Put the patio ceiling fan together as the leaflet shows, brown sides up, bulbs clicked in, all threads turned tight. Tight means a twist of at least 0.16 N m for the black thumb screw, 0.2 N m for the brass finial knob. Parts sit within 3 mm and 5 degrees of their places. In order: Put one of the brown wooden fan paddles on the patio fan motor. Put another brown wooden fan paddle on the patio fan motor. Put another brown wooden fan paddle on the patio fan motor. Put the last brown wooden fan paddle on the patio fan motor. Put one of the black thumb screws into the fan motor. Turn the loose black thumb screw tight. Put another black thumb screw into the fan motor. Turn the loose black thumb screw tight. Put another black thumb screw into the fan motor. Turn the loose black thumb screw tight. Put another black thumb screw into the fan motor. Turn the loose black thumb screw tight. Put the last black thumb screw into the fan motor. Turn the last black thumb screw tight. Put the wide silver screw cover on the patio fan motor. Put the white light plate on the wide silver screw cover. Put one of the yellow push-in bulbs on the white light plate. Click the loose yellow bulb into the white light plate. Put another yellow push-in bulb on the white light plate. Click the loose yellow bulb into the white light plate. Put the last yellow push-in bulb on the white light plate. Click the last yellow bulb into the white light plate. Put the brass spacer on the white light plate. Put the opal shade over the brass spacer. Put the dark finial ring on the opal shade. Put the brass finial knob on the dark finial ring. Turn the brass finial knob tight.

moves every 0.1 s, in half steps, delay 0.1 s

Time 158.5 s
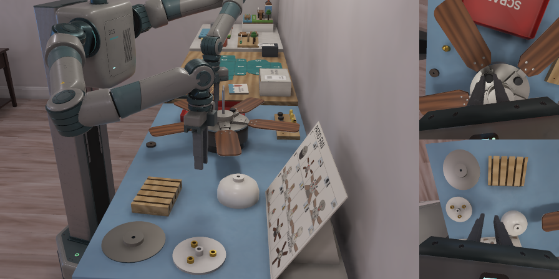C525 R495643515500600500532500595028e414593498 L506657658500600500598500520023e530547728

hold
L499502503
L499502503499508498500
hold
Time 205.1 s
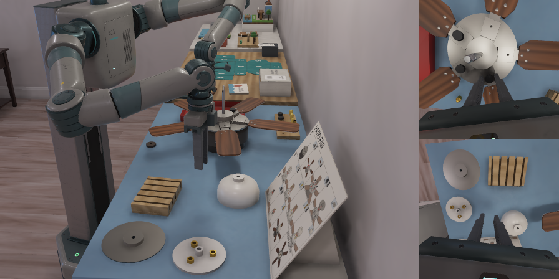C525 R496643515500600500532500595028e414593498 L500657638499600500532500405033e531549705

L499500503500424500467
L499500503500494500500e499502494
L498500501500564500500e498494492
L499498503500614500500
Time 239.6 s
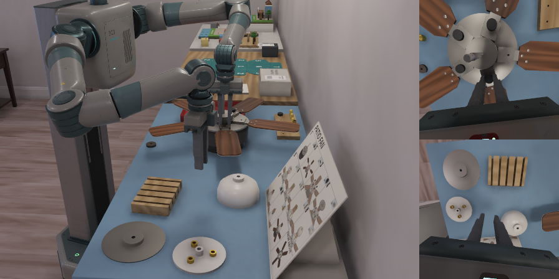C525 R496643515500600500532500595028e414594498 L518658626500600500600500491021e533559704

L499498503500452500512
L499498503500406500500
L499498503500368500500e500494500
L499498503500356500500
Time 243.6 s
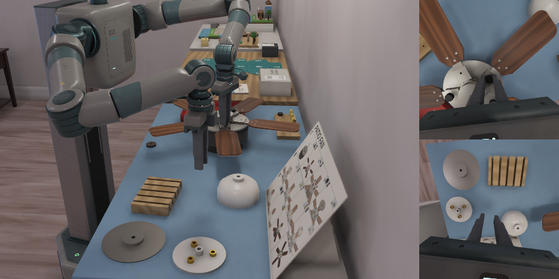C525 R495643515500600500532500595028e414593498 L518657625500600500436500423021e532555702

L498498505500652500500
L500498504500652500500
L500498504500650500500e501510497
L500498504500650500500
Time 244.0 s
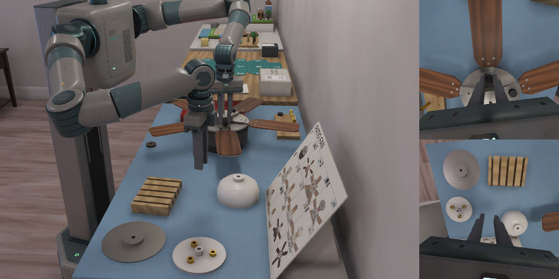C525 R495643515500600500532500595028e414593498 L518657625500600500400500498021e533556703

L501498506502650499500
L501498506502652499500e501508497
L501498506502650499500
L501498506500650500500
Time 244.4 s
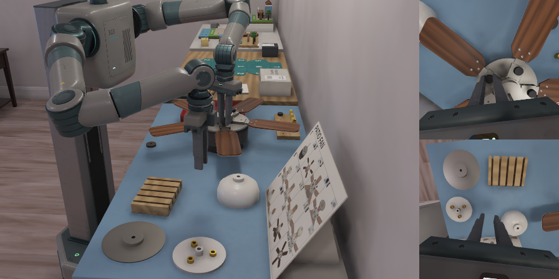C525 R495643515500600500532500595028e414593498 L517658625500600500433500574021e533557703

L503498505500650500500e501506502
L502498504499652498500
L502498504499652498500
L502498504499650498500e500506496
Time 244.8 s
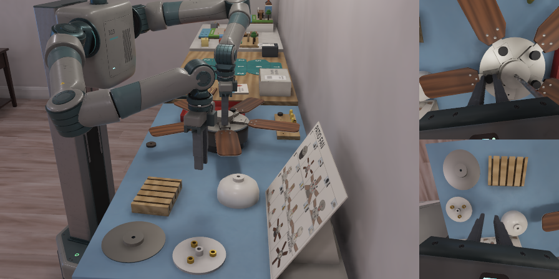C525 R495643515500600500532500595028e414593498 L517658626499600500511500599021e533558704

L502498504499650498500
L502498504499650498500
L502498504499650498500e501504502
L502498504499650498500
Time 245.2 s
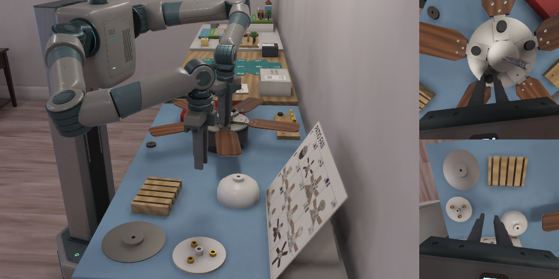C525 R496643515500600500532500595028e414593498 L517658626499600500582500557021e533559704

L501498502500630500500
L501498502500586500500
hold
hold
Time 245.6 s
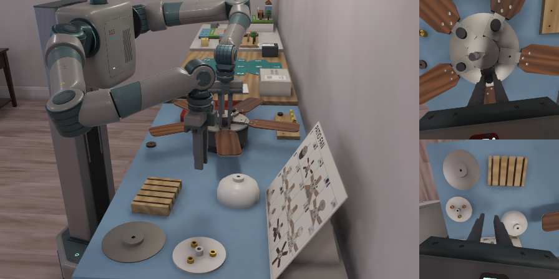C525 R496643515500600500532500595028e414593498 L518658626500600500600500495021e533560704

hold
hold
L499498503500452500512e500496500
L499498503500404500500
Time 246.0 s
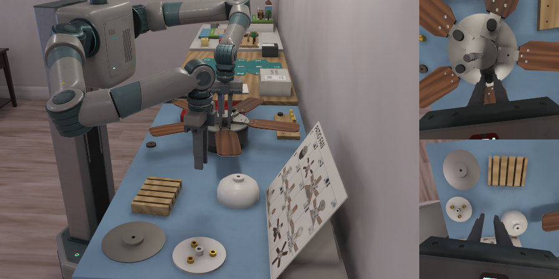C525 R496643515500600500532500595028e414593498 L518658626500600500600500492021e533560704

L499498503500368500500
L499498503500356500500e499494498
L499498503500352500500
L499498503500350500500
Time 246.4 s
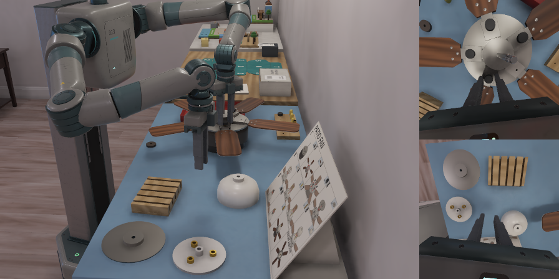C525 R496643515500600500532500595028e414593498 L518658626500600500581500559033e533559704

L496498502500350500500
L497498504500350500500e499498494
L499498503500350500500
L499498503500348500500
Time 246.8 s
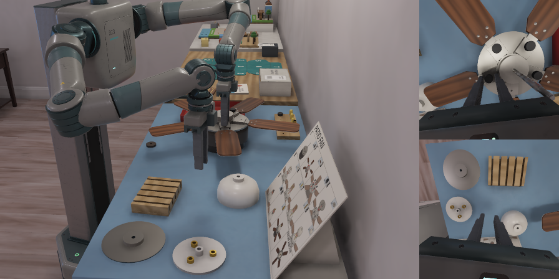C525 R496643515500600500532500595028e414593498 L518657626500600500509500600033e533558704

L499500503500348500500e498498492
L499500503500348500500
L499498503500350500500
L498498501500350500500e498494492
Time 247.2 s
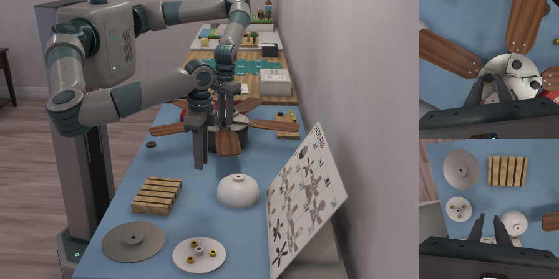C525 R496643515500600500532500595028e414593498 L518658626500600500431500572033e533557703

L498498501499350498500
L498498501499350498500
L499498503500350500500e498494496
L500498504500348500500
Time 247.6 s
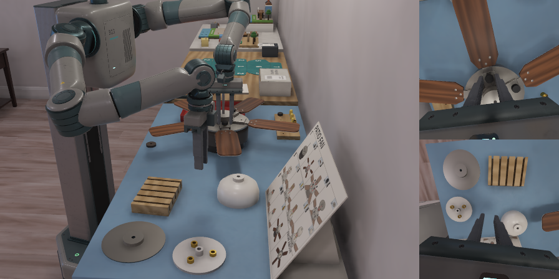C525 R495643515500600500532500595028e414593498 L518658626500600500400500496033e533556702

L500498504500348500500
L499498503500348500500
L498498501500350500500e498494492
L498498501500350500500
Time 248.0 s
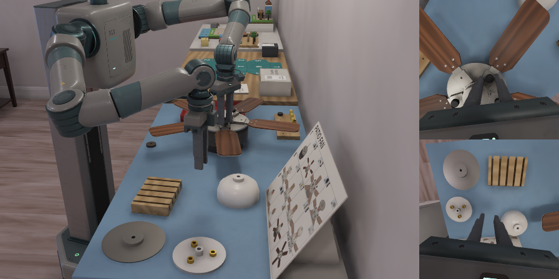C525 R496643515500600500532500595028e414593498 L518658626500600500438500422033e532555702

L499498503500350500500
L497498504500350500500
L499498503500350500500e497488495
L499498503500350500500
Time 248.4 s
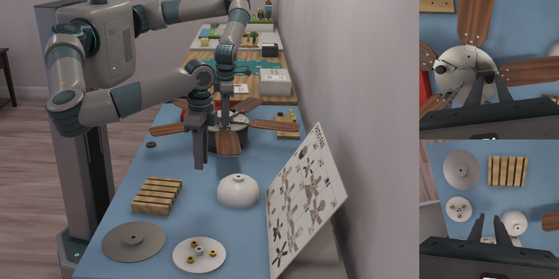C525 R496643515500600500532500595028e414593498 L518658626500600500517500401033e532554702

L499498503502350499500
L499498503500382500500
L499498503500430500467
L499498503500502500500
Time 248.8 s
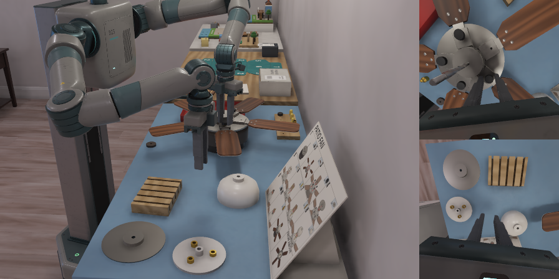C525 R495643515500600500532500595028e414593498 L518657626500600500581500441032e532552701

L499498503500570500500
L499498503500618500500e502510499
L499498503500640500500
L499498503500648500500
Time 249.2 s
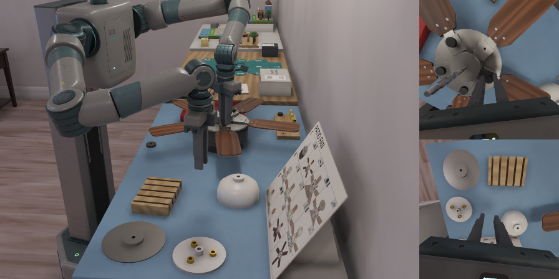C525 R496643515500600500532500595028e414593498 L518657626500600500554500416022e532553701

L497498504500650500500e502512499
L497498504500650500500
L497498504500650500500
L498498505500650500500e503510505
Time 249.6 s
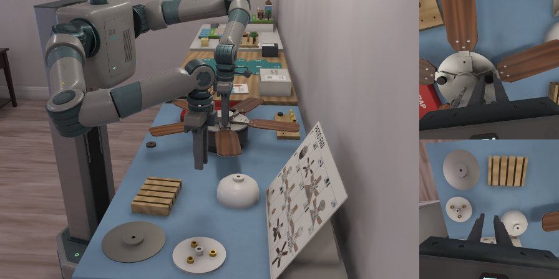C525 R496643515500600500532500595028e414593498 L518657625500600500473500404022e532554701

L498498505500650500500
L498498505500650500500
L498498505500650500500e502506504
L498498505500652500500
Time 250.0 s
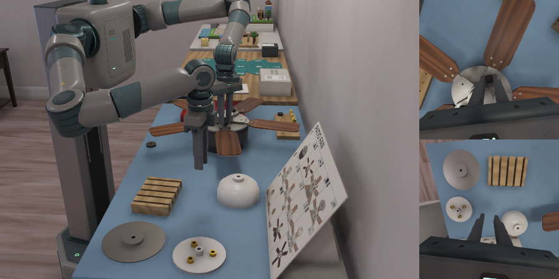C525 R495643515500600500532500595028e414593498 L518658625500600500410500456022e533556702

L499498507500652500500
L501498506500652500500
L501498506500650500500e501506502
L501498506500650500500
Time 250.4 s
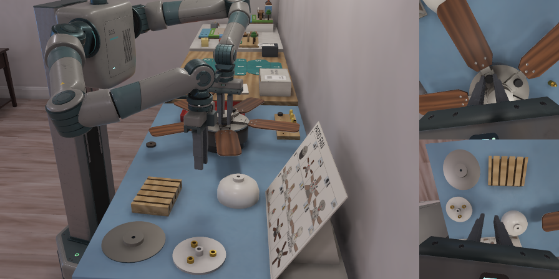C525 R495643515500600500532500595028e414593498 L518658625500600499408500539022e533557703

L501498506502650499500
L501498506502650499500
L501498506501650497500e500506496
L503498505499650498500
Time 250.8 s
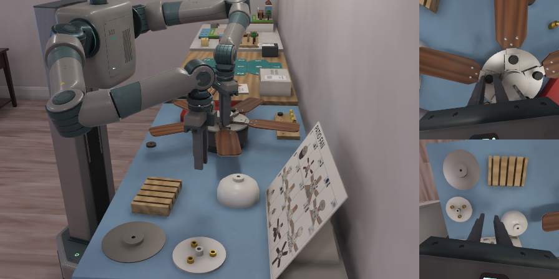C525 R495643515500600500532500595028e414593498 L517658625499600500469500595022e533558703

L503498505499652498500
L502498504499652498500e500506496
L502498504499650498500
L502498504499650498500
